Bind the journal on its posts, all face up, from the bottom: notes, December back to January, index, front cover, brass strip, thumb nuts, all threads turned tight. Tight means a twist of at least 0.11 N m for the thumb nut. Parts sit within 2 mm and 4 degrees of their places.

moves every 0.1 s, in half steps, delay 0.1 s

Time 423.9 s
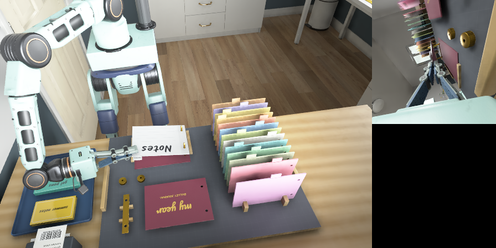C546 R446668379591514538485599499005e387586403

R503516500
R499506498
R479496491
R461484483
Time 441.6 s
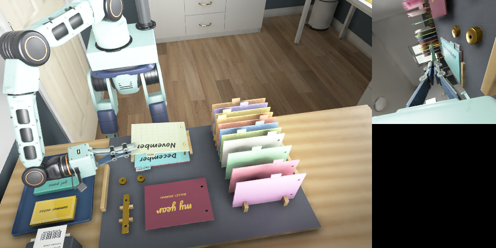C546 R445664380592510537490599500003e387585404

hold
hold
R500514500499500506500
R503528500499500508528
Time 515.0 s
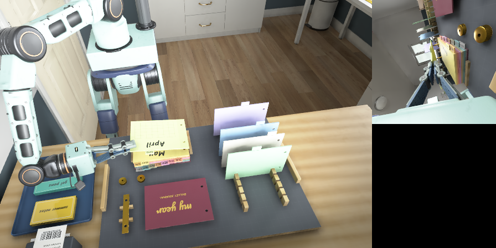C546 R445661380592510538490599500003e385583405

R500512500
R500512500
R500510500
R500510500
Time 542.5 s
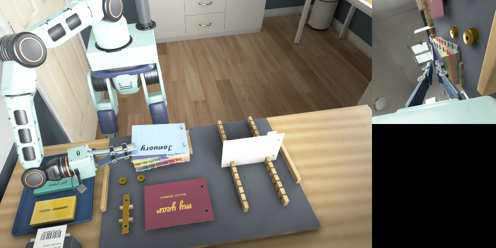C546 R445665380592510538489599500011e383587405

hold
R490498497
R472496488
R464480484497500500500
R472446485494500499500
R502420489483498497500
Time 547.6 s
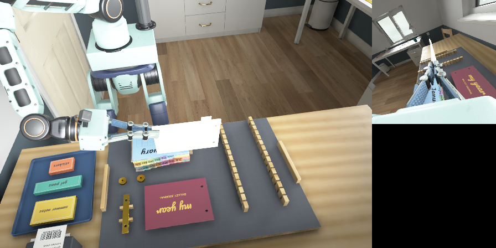C546 R466632368595526515512515402003e377553417

R470528516561502511500
R470526516560504512500
R471526518560504512500e507526485
R471526518560504512500
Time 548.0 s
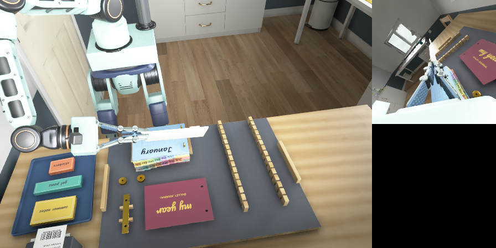C546 R459637372594525525507556418003e380556414

R470526516559502510500
R470524516559502510500
R470524516561504511500
R470524516561504511500
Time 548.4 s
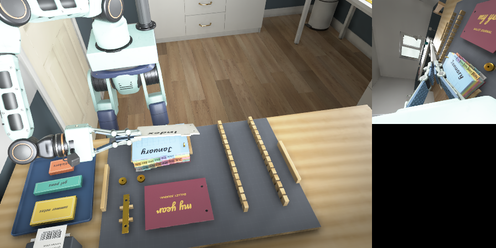C546 R452643375592520533499586450003e382563410

R470526516559504510500
R473530517554502511500
R484544512537502508500
R493556505517500503500
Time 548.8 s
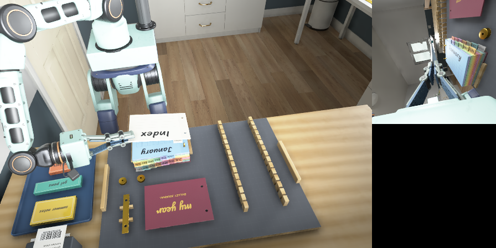C546 R446649379592512538491599492003e383572407

R498552501506500501500
R500536500
R500516500
hold
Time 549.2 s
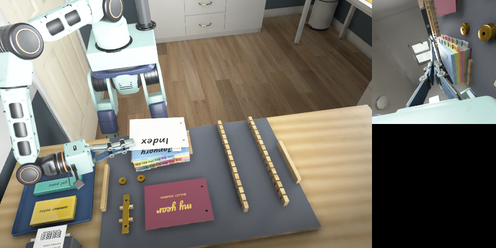C546 R445659380592510539489599500003e383581405

R500500500
hold
hold
R500502500
R500506500
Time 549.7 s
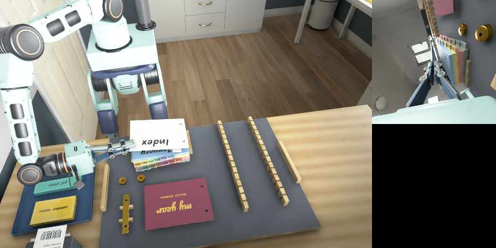C546 R445659380592511538489599500003e383582405

R500508500
R500510500
R500512500
R500512500
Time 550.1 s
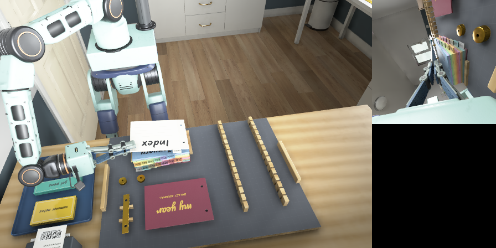C546 R445661380592510539489599499003e384583405

R500510500
R500510500
R500510500
R500506500
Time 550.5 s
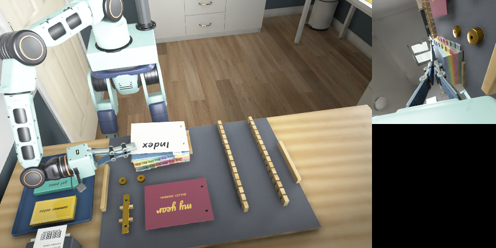C546 R445663380592510538489599500003e384586405

hold
hold
R500500500500502500510
R500500500500500500505
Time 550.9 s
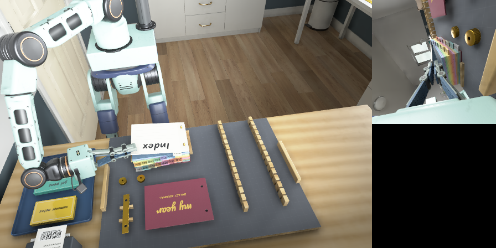C546 R445664380592511538489599500003e384586405

hold
hold
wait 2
R493498497
R477496492
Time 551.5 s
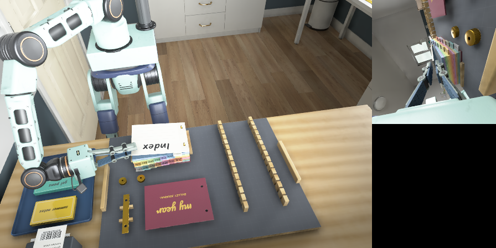C546 R445664380592511538489599499011e384586405

R462496485
R453496482
R459496470500502503500
R484500445495508511500
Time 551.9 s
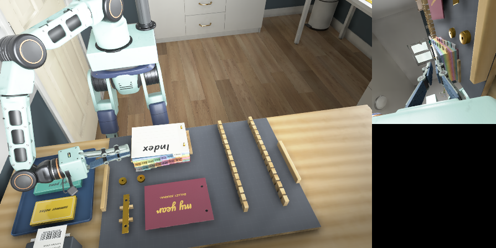C546 R438663377592511538489599499011e382589406

R509504423492512520503
R531506405491516529500
R540508394490520534500
R543508391488520535500
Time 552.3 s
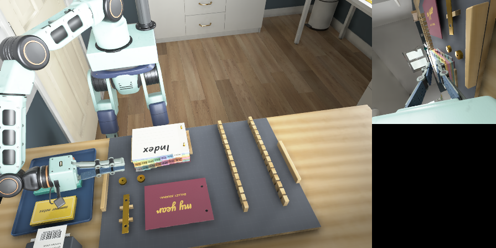C546 R438664361592525531475597496014e386588404

R545514397489518532500
R549530409489518530500
R547542431492514523500
R535544463495508513503
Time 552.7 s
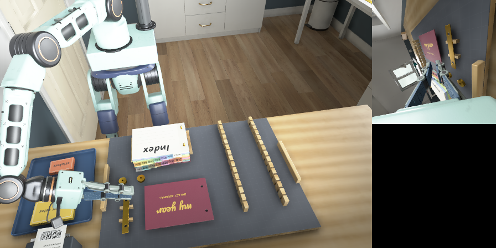C546 R448668340586548516452588494014e397585401

R521538488496504505503
R509522499498504501500
hold
hold
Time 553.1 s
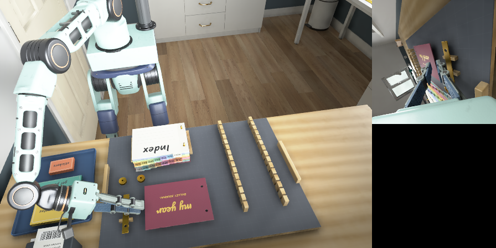C546 R453675335584553512447585494017e401589399

hold
hold
hold
R506502501
R510504500500498503500
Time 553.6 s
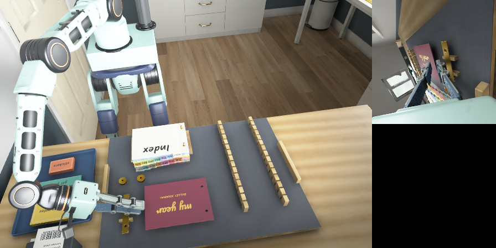C546 R453675335584553512447585494017e401588399

R516508501
R518510505
R515510504
R513506501
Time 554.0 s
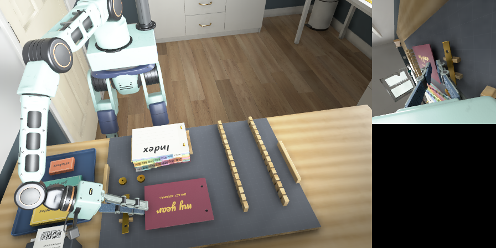C546 R456677336583554512446584493017e403588399

R512504499
R511500502
R508494501501500492500
R506486501503500483500
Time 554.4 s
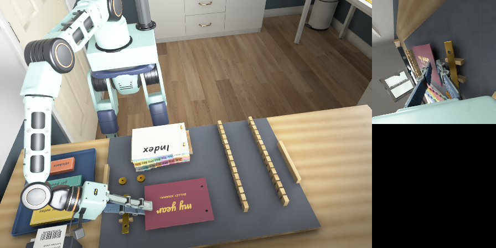C546 R459678336583554512446584493017e404588399

R503482500503502476500
R504476499504502470500
R503476500505500469500
R503480500505500472500
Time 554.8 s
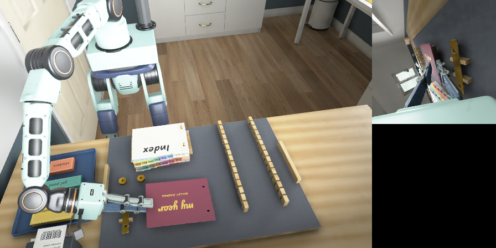C546 R460674336591540513460592496017e401596400

R503484500503500476500
R503490500501500484500
R501496502501500492500
hold
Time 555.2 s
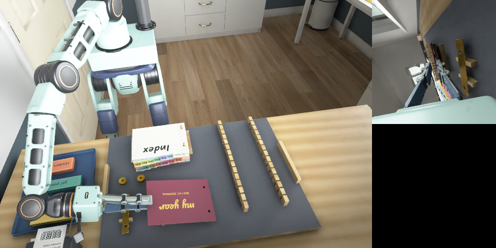C546 R460670336596524514476597498017e400608401

hold
R500500500500500500483
hold
hold
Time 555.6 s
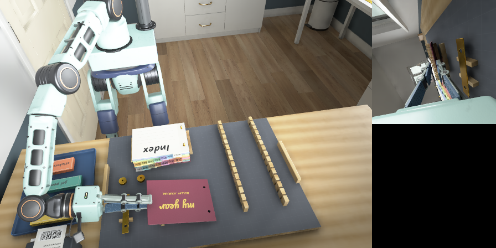C546 R460670336597522514478597498016e400609401

hold
hold
hold
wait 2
R493482507499500496500
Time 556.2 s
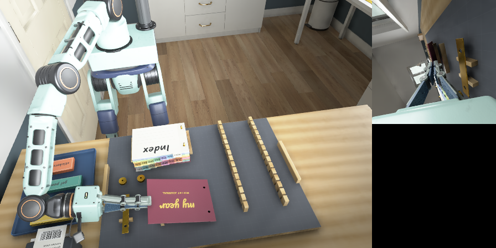C546 R460670336596523514478597498002e400609401

R485462513500500490500
R474442523502500486500
R468436537504500485500
R463442563502500486500
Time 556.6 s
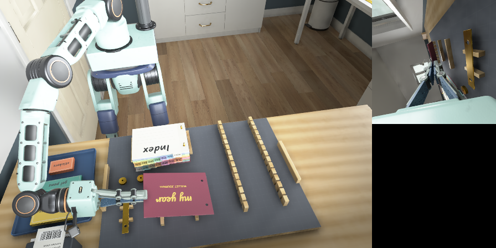C546 R457663339598517513483599499002e395601401

R462456585501498487500
R465476603e437426529
R466492612e440438533
R466500619
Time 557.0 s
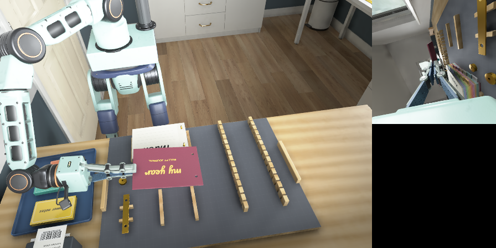C546 R450654356599509512491600500002e382582406

R466502619502498499500
R469504610
R473508594
R484520560
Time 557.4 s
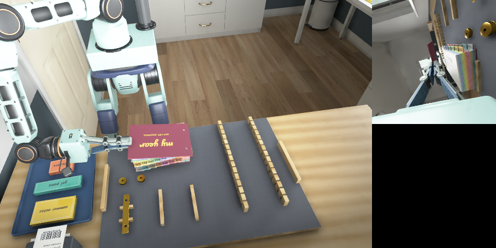C546 R443653380599508512492600500002e371571414

R494530529
R497524510
R498510501
hold
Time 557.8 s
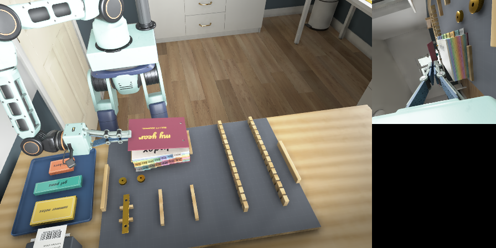C546 R441658389599507513492600500002e369572415

R500500500499500498500
hold
R500500500
hold
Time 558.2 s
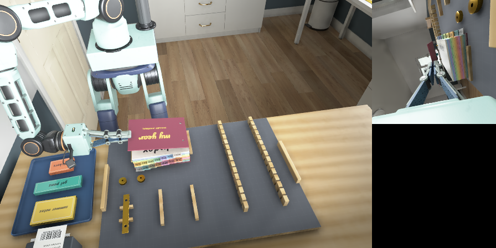C546 R441658389599507513493600500002e368573415

R502504499
R503508500501498502500
R503512500
R502512499498500501500
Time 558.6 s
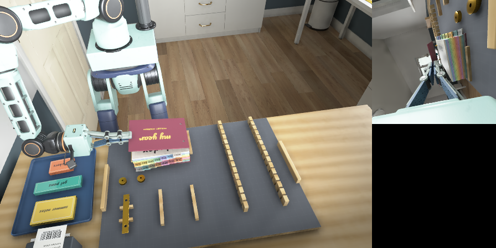C546 R441659389599508514492600500002e369573415

R500512500
R500510500500500500500
R500510500
R500510500
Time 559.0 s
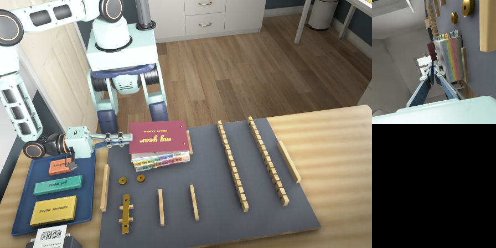C546 R441662389599508514491600500002e369575414

R501510502
hold
hold
hold
R499500498500500500510
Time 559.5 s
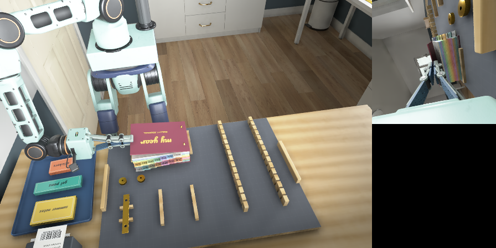C546 R441663389599508514492600500002e369577414

R500500500500500500505
R500500500
hold
hold
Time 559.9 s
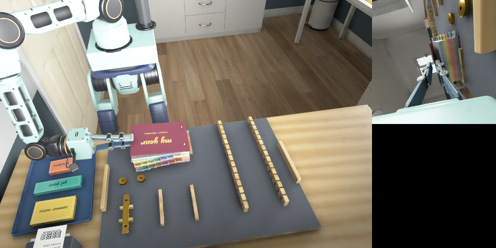C546 R441663389599509514491600500011e369577414

hold
R492500499
R470498496
R458496488491496504503
R467494474465482513500
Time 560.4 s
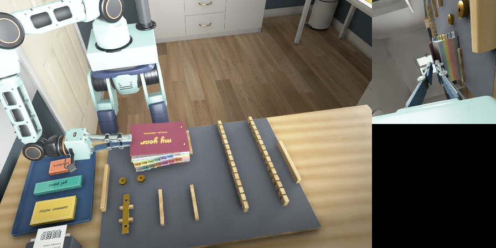C546 R438663388599509514491600500011e368577414

R484494460443470520505
R498494452431462527500
R503494449427460529503
R505494448426460530500e543430499
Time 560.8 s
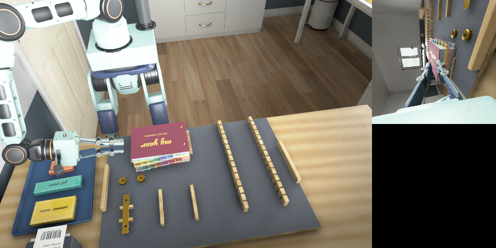C546 R434662381592529526482590461016e374569413

R505494448423460530500
R503494449425460529500
R506494449426456527505
R508496448430452525500
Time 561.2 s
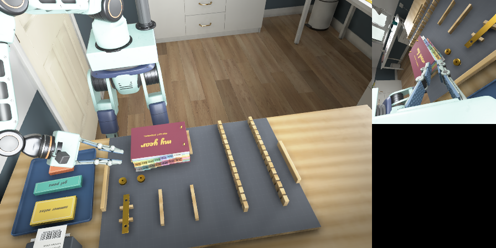C546 R435661370574563525486550415019e383554413

R508500448434444524500
R509502450445436522500
R512506450453428521503
R514510454462422519500
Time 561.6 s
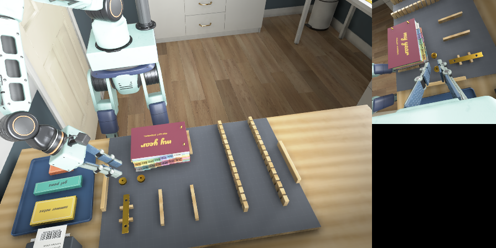C546 R436661359552584515522504402024e393545414

R515512455468418520500
R515512455472416522500
R515512455472418522503e554522479
R515512455472418522500
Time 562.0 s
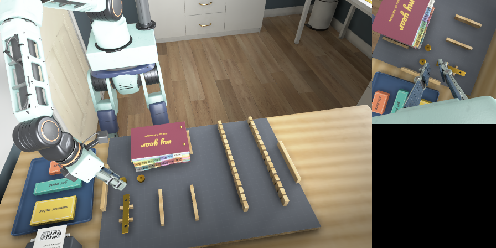C546 R439663349529594517574490434027e405549409

R515512455471418521500
R515514455471420521500
R513520459475432517500
R509532467485458510500
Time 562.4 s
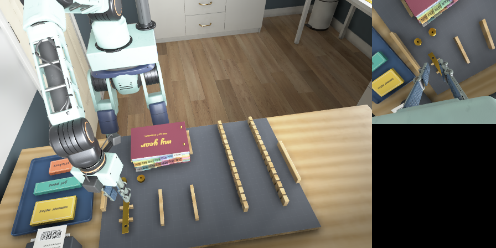C546 R443666339505600507600495491030e415552406

R503536476492480506500
R500522490
hold
hold
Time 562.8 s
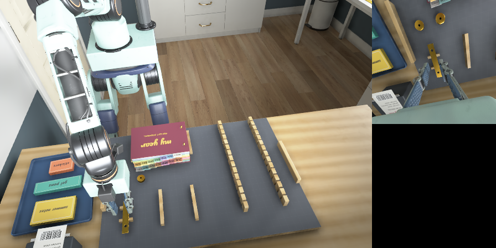C546 R444672334499600500599501512030e419556404

R500500500
hold
R504512499502500499500
R506528498502498499497
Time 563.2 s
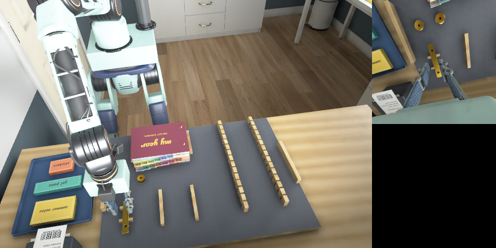C546 R444672334499600500599501512030e419556405

R506530498502498499497
R503522500
R503510500
R500504500
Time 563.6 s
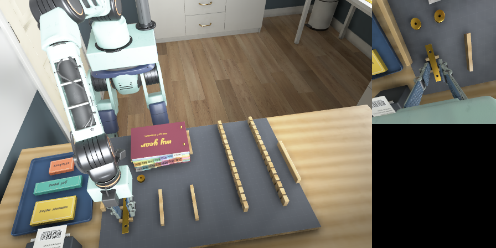C546 R445678334500600501599500513027e420560403

hold
R500500500500500500473
hold
hold
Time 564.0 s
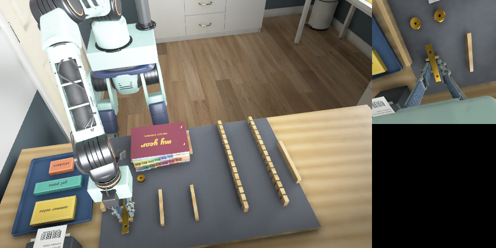C546 R445678334500600501599500513018e420560403

hold
hold
hold
R505476507
R510450515
